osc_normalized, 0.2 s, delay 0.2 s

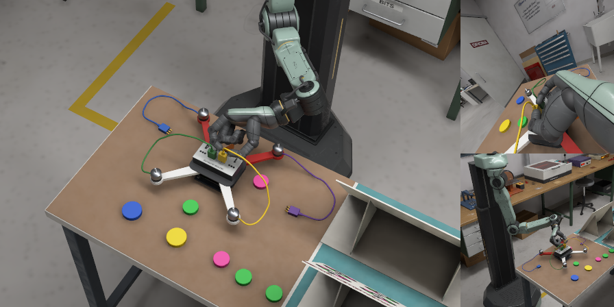R 581 172 100, 90 3 -43, 4 -100 1, 6, tips 22 37 129, 25 72 131, 8 54 76, -14 51 68. Camera 1480 810 1650, -48 -33 -81, -57 82 0

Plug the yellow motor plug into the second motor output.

[0.001, 0.000, -0.010, 0.000, 0.000, 0.000, 1.00, 0.000, 0.000, 0.000, 0.000, 0.000, 0.000, 0.000, 0.000, 0.000, 0.000, 0.000, 0.000]
